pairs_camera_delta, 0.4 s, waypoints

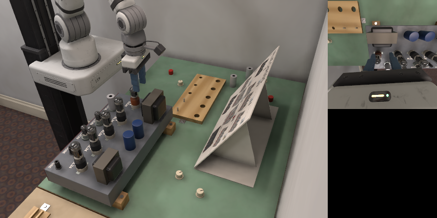R -81 -83 1045, 5 78 63, -36 60 -72, 40. Base. Camera 795, -6 -78 -62

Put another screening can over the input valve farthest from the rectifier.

position x=+0 y=+0 z=+0 rotation rx=+0.0 ry=+0.1 rz=+0.0 grip=+1 | base forward=+46 left=-2 turn_left=+4.2
